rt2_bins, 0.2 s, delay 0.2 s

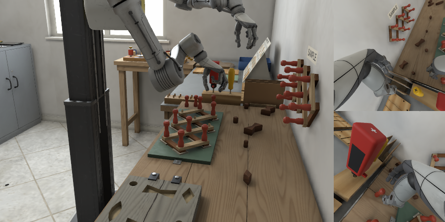R 433 156 918, 1 -1 -100, 100 0 1, 42, tips 14 22 134, 26 79 136, 7 80 135, -11 44 71. L 562 249 1108, 0 0 -100, -71 71 0, 46, tips 13 -20 134, 26 -82 135, 6 -81 135, -11 -43 71. Camera 413 -1218 1275, -14 94 -33, 99 14 0

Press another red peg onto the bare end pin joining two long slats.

0 128 128 128 128 128 128 152 128 128 128 128 128 128 128 128 128 128 128 128 128 128 128 128 128 128 143 128 128 128 128 128 128 128 128 128 128 128 128
